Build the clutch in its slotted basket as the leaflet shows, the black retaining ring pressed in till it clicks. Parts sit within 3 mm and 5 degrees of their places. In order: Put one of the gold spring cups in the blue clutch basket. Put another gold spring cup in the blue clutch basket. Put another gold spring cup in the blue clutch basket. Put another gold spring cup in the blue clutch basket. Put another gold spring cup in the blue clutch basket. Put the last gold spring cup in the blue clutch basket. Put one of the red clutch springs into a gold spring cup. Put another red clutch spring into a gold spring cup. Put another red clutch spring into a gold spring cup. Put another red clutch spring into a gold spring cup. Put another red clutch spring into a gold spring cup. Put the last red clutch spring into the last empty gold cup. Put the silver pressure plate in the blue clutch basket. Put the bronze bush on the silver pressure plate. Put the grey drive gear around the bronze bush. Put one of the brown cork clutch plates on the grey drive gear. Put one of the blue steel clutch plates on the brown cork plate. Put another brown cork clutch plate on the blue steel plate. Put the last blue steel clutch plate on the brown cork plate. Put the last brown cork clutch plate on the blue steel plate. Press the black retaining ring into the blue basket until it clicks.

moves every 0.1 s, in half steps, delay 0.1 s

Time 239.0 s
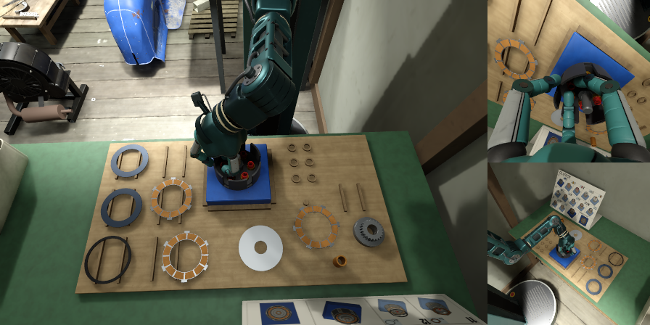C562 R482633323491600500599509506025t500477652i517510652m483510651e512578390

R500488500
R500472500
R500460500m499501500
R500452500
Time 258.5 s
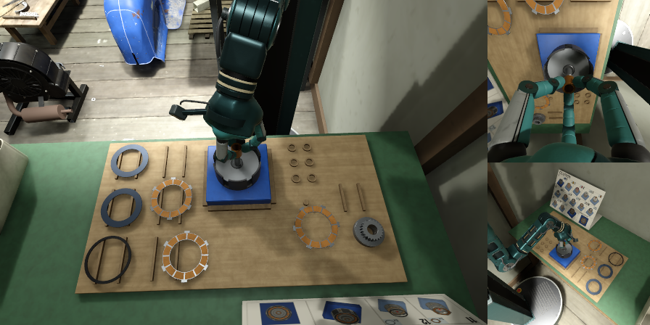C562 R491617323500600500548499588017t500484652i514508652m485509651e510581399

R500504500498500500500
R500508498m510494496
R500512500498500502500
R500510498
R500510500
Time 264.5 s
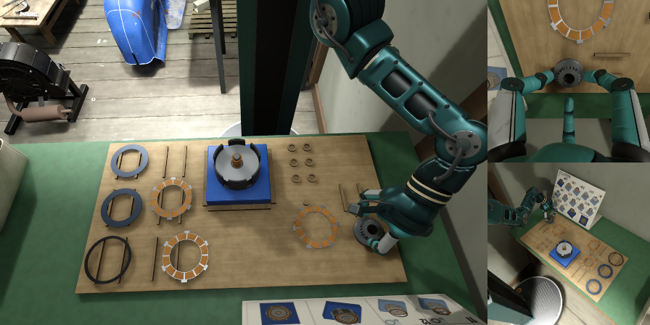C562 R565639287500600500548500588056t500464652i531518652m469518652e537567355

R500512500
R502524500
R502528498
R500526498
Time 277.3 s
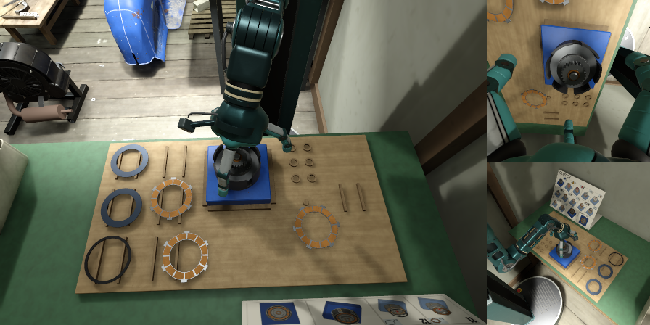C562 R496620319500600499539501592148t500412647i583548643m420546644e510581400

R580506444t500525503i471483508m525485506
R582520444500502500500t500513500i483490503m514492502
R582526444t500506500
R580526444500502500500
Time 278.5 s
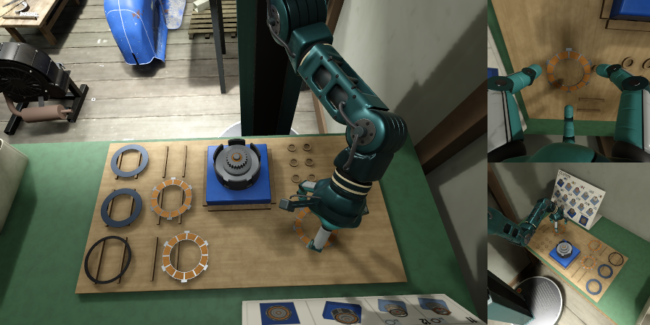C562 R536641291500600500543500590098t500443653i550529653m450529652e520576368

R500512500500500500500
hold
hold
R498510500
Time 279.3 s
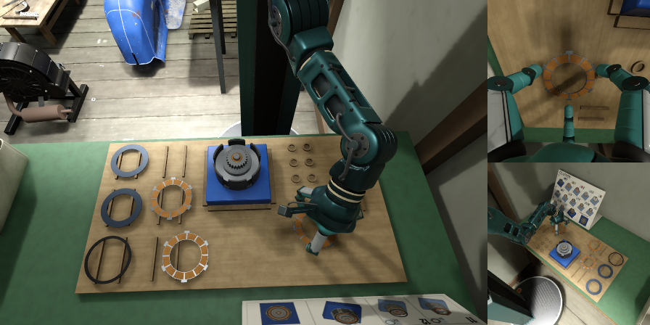C562 R536647291500600501543499590098t500443653i550529653m450529652e521576366

R500516500
hold
hold
hold
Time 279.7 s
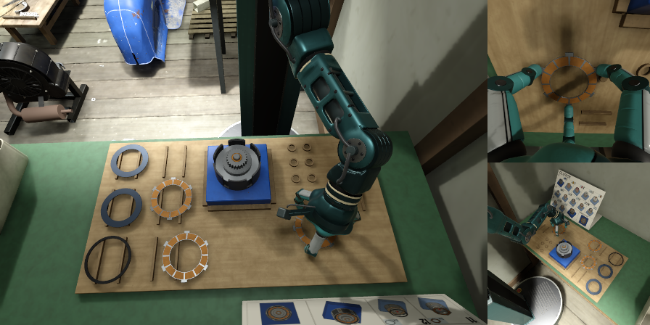C562 R536650291500600501543499590098t500443653i550529653m450529652e521576366

R500502500
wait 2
Rt500499500i498499500m503498500
Ri496498500m504497500
hold
Ri496498500m505497500
Ri496498500
Ri496498500m505497500
Ri496497500
Ri496497500m501500500
Rt500507500i492495500m508495500
Rt500513499i484491498m516491498
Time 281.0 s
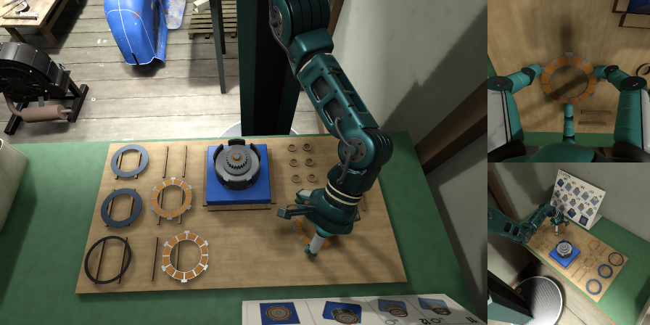C562 R536650291500600501543499590093t500442653i546527652m454527652e521575365

Rt500518498i478487496m523487496
hold
Rt500510499
hold
R500498500
R498478500
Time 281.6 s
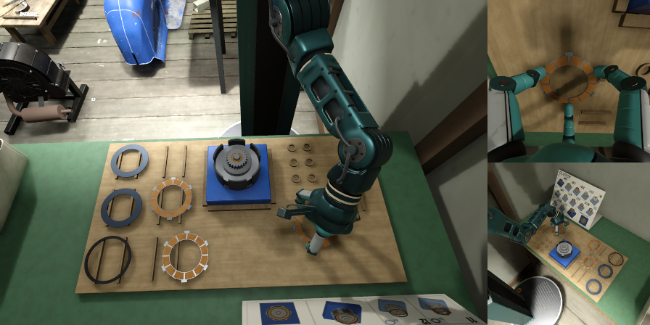C562 R536650291500600501543499590087t500450652i546526653m454526652e521575365

R496452501
R488426509
R475414518
R458416531
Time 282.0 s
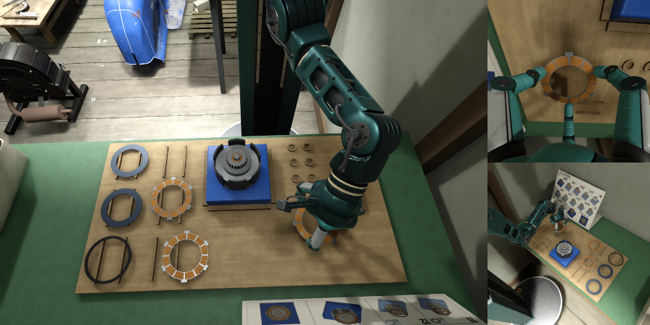C562 R535639292500600501543499590087t500450652i546526653m454526652e519577368

R439428542500502500500
R425448553500504500500
R416462557
R414468559500504502500
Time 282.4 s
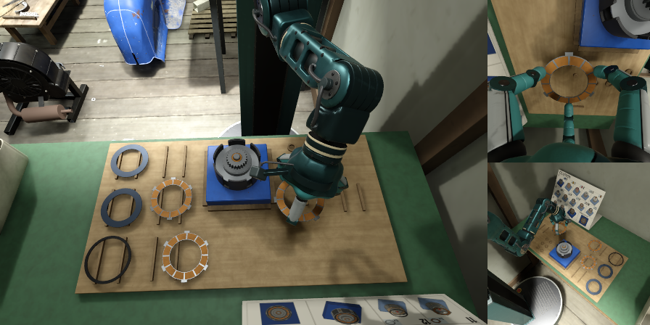C562 R522625301500600500544500590087t500450652i546526653m454526652e514580378

R414470559500504502500
R412472559500504500500
R414474557500504500500
R421484554
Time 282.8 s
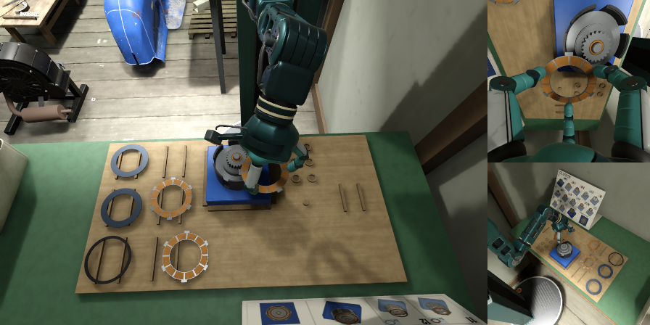C562 R504619314501600499547500588087t500450652i546526653m454526652e510581391

R432500547
R455518530
R479530515
R495524505
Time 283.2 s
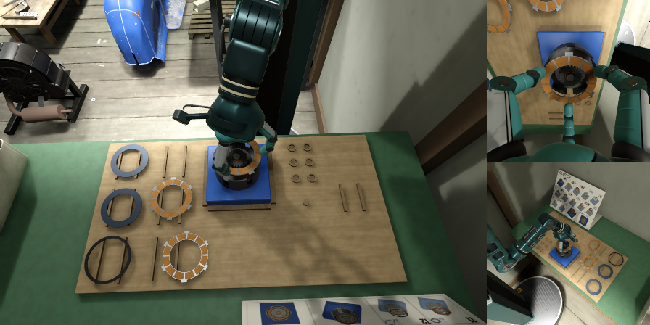C562 R492620322500600499547500588087t500450652i546526653m454526652e510581400

R500510500
R500500498500502502500
hold
R500500500500500500500
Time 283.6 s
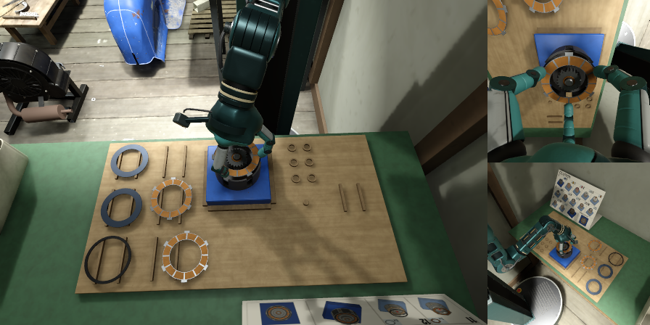C562 R491622322500600500548500588087t500450652i546526653m454526652e511581401

hold
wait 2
R500504500
R500510500
R500512500
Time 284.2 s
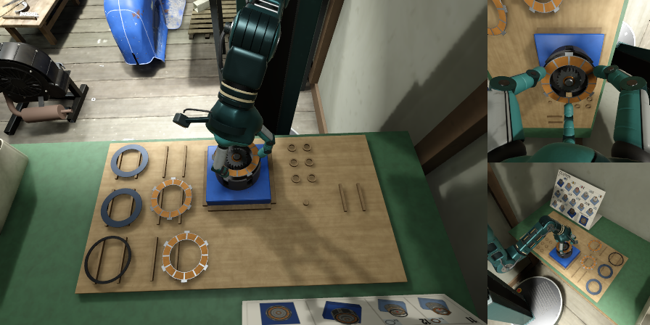C562 R491623322500600500548500588087t500450652i546526653m454526652e511581401

R500510500
R500510500
R500510500
R500508502
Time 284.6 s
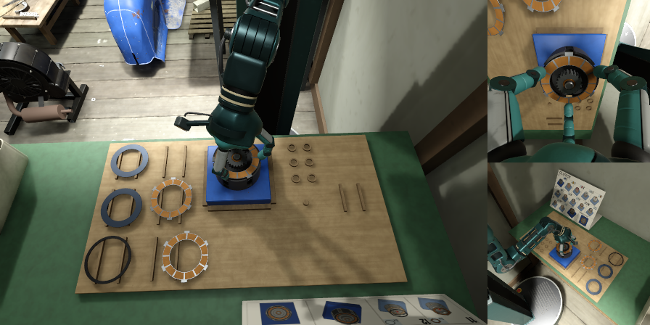C562 R491625322500600500548500588087t500450652i546526653m454526652e511581401

R500508502
R500510500
R500510500
R500510500
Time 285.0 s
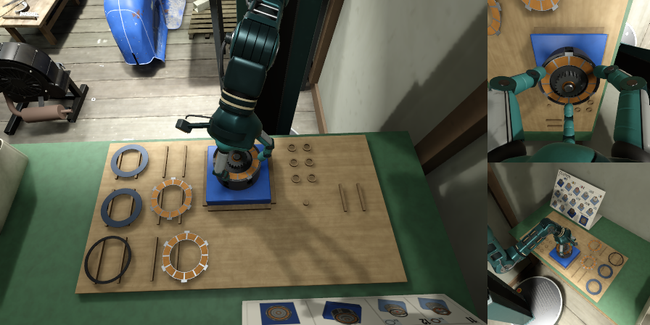C562 R492627322500600500548500588087t500450652i546526653m454526652e511581402

R500512500
R500514500
R500512500
R500510500
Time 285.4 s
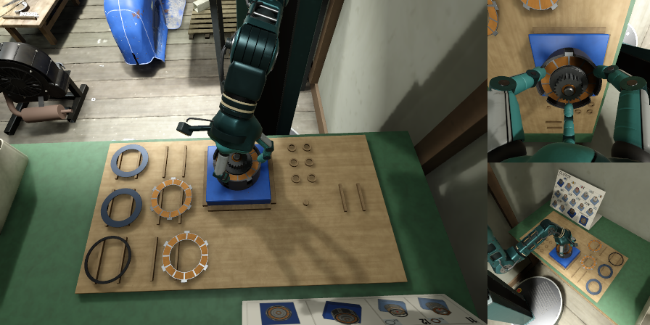C562 R491629322500600500548500588087t500450652i546526653m454526652e511581402

hold
R500504500
hold
hold
R500500500
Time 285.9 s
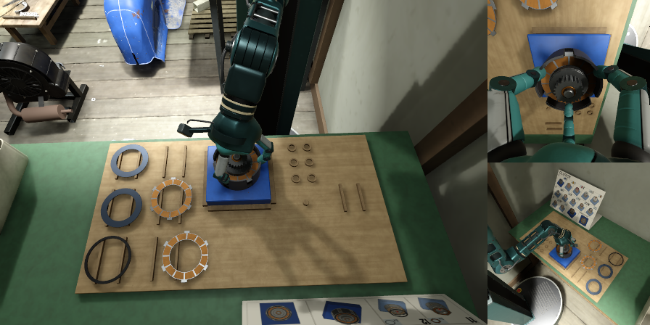C562 R491630322500600500548500588087t500450652i546526653m454526652e511581402

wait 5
R500500500
hold
Rm522487496
R500502500t500507499i483490497m517490497
R500504500t500499500i494497500m506497500
Rt500493500i503502500m497501500
Rt500492500i504502500m496502500
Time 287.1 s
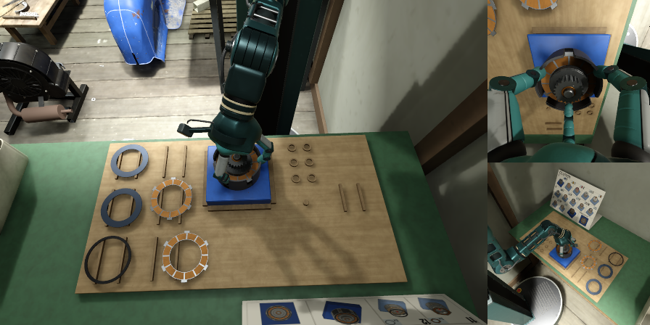C562 R491630322500600500548500588087t500450652i546526653m454526652e511581403

Rt500491500i505503500m495503500
Rt500494500i505503500m495503500
Rt500498500i505503500m495503500
R500498498t500501500
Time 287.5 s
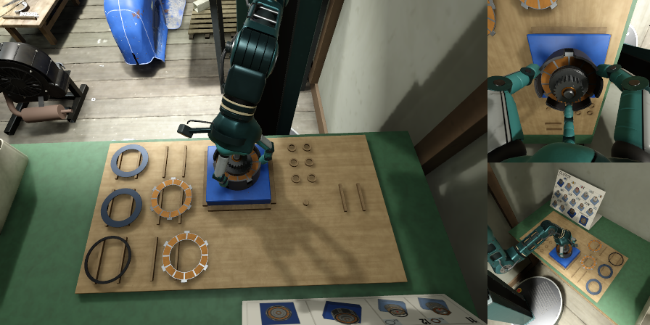C562 R491631322500600500548500588100t500441652i550529652m450529652e511581403

R496474499
R489448496i499499500m501499500
R465438489500506500500i498499500
R439446480500514500500m502499500
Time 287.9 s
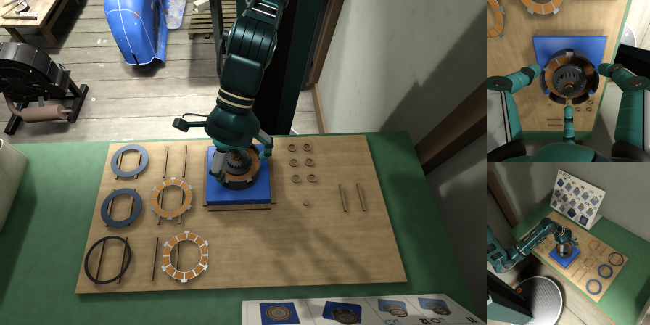C562 R490624322500600500548500588101t500442652i552530652m448530652e511581401

R417472473500520500500
R406504471500522500500
R402522472502524500500
R402528472500524502500
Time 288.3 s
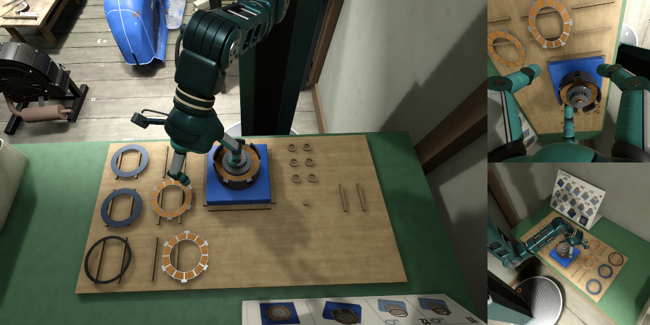C562 R472620317500600500560500580099t500442652i550529652m450529652e508581391

R402530472500526502500
R404530471500526502500
R402530470498526502500
R404530471498526502500
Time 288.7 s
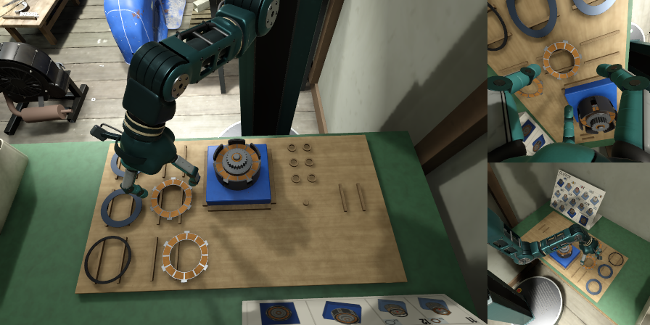C562 R452626311500600501574499568099t500442652i550529652m450529652e500580379

R404530471500524502500
R404532471500520502500
R413536474498516502500
R426540479498510502500
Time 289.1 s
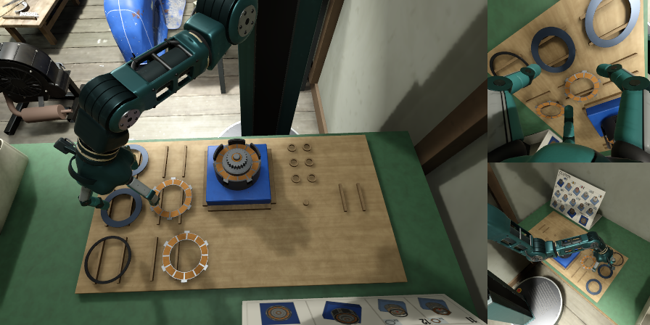C562 R432633306500600501584499555099t500442652i550529652m450529652e489574368

R450538486
R472534492
R491524496
hold
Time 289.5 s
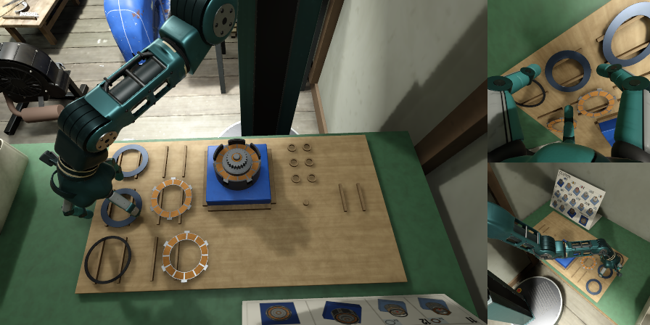C562 R422641303500600500585500552099t500442652i550529652m450529652e480569361

hold
hold
R498510500500500498500t500501500i498499500m502499500
R498522498t500504500i496497500m505497500
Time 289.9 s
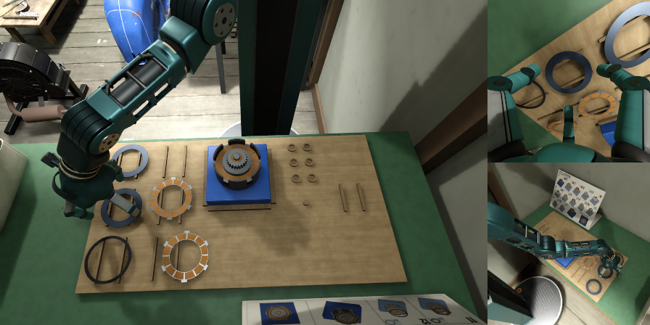C562 R422641303499600500585500553099t500442652i550529652m450529652e480569361

R498528498
R500528500502500500500t500504500i496498500
R500522500t500504500i494497500m506497500
R500514500t500517498i478487496m522487496
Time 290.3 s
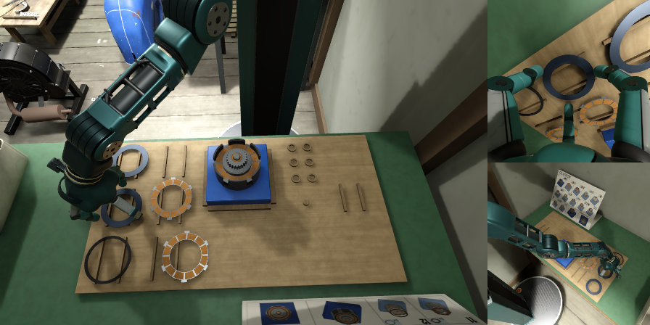C562 R422647303501600501585499552089t500446652i546527652m454526652e478567359

R500508500t500505500i494497500m506497500
Rt500497500i505503500m495503500
Rm488507502
Rt500493501
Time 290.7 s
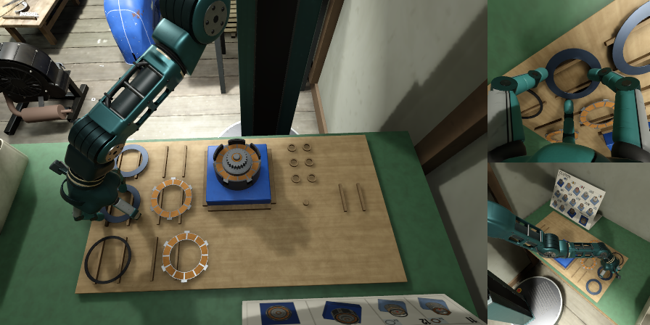C562 R422648303500600501585499552077t500451652i539523652m460523652e477566357

Rt500498500m497502500
hold
Ri500500501
Rt500505500i496497500m504498500
hold
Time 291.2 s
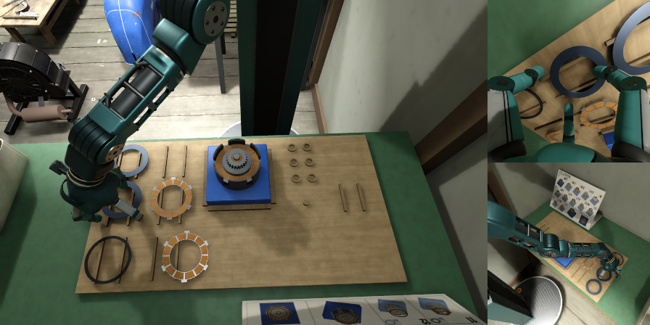C562 R422648303501600501585499552087t500448652i545526652m455526652e477566357

Rt500505500m504497500
Rt500505500i496498500m504498500
Rt500505500i496498500m504497500
Rt500503500i496497500m504498500
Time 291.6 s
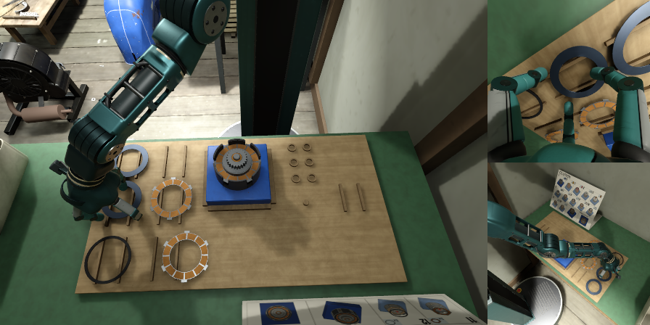C562 R422648303501600501585499552077t500453652i540523652m459523652e477566357

Rt500508499i489494498m511494498
Rt500502500i497498500m503498500
Rt500499500i502501500m499501500
Rt500497501i505503501
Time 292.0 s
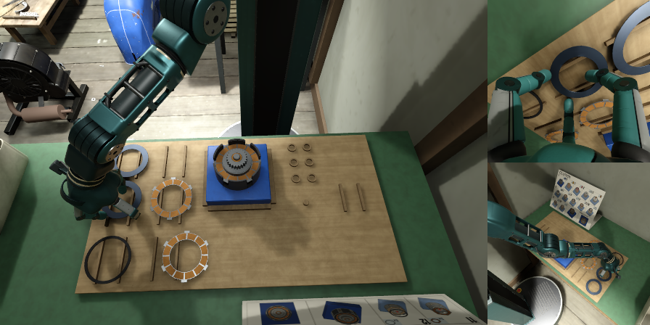C562 R422648303501600501585499552060t500460652i532519651m467519652e477566357

hold
hold
R502486500
R504462501
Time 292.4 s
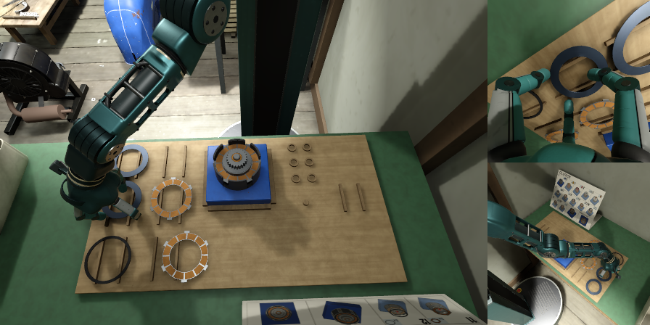C562 R422648303501600501585499552069t500457653i537521652m463521652e477566357

R519440504
R539426512
R563428519500496500500
R581442526500488500500
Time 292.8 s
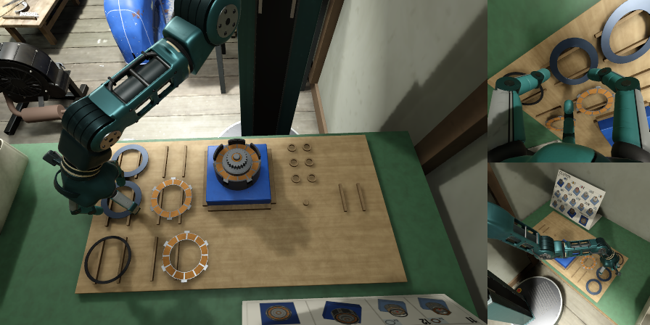C562 R426638304500600501585499552069t500457653i537521652m463521652e483571363

R596458529502482500500
R600468530502474500500
R602472529500470498500
R604476529500468498500
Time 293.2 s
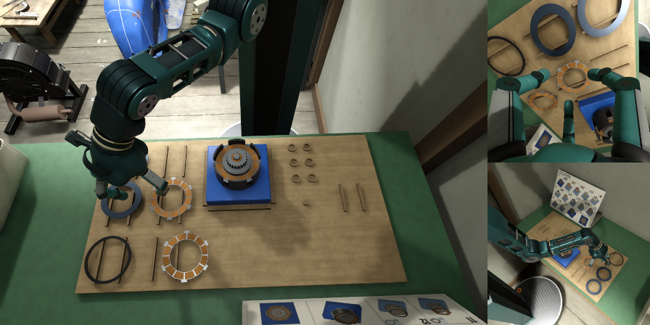C562 R444627309499600501578500562069t500457653i537521652m463521652e495578374

R604476529500466498500
R603476531502466500500
R603476531502468500500
R602476529500472498500
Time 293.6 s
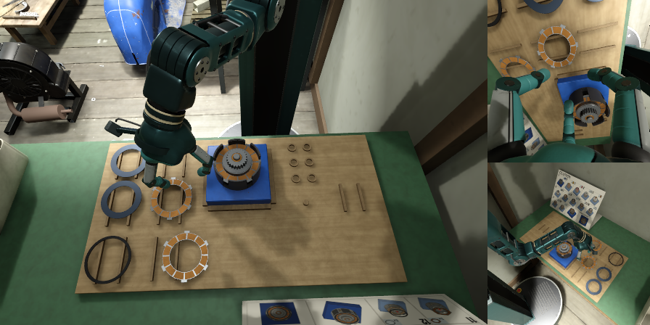C562 R465622315499600500562500579069t500457653i537521652m463521652e505581386

R598484528500480498500
R591496526500488498500
R570512520502494498500
R541526512
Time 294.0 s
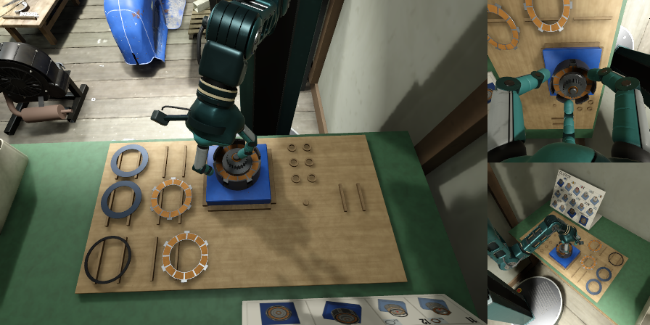C562 R486619321499600500549501587069t500457653i537521652m463521652e510581397

R517528505
R506516501
hold
hold
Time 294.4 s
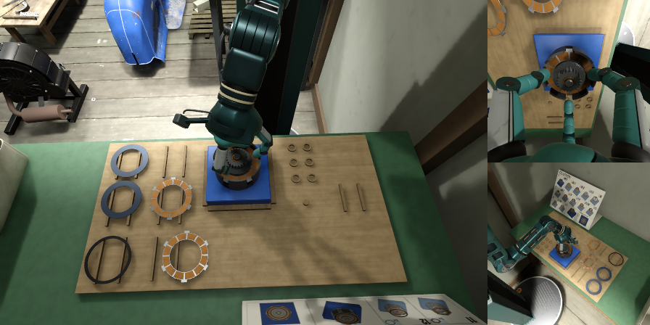C562 R491623322500600501548500588069t500457653i537521652m463521652e510581401

R498494500
R487476497t500494500i505503500m495503500
R470460492500502500500t500491500i508505500m492505500
R437472485500510500500
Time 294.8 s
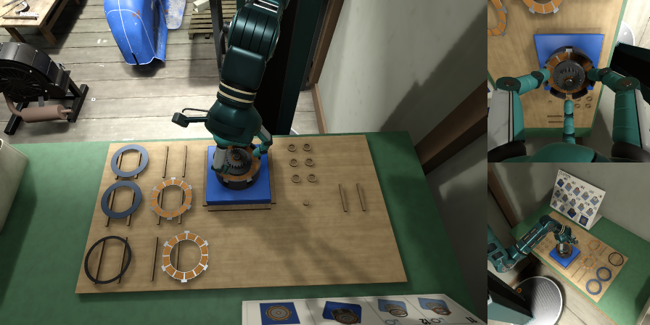C562 R491621322500600500548500588071t500456653i538522652m462522652e510581400

R410498480500518500500
R397522477500524502500
R397532477500526502500
R397538479500528502500
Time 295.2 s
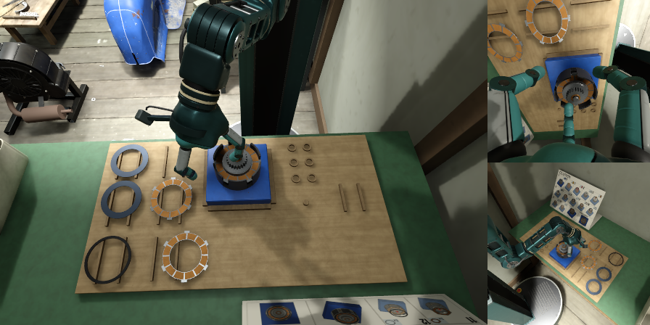C562 R474619318500600500558500582086t500449653i545526652m455526652e508581391

R397538479500530500500
R397540477498530500500
R397540477498528502500
R399540476498528502500
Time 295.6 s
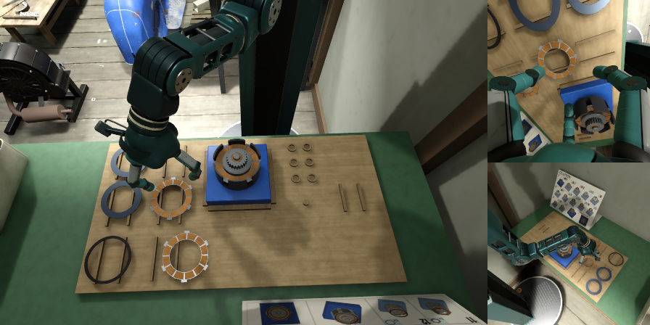C562 R453627314501600500573499568087t500448653i545526652m455526652e501580381

R401538476500526502500
R406538479500518502500
R414536481498512502500
R438534487498506502500
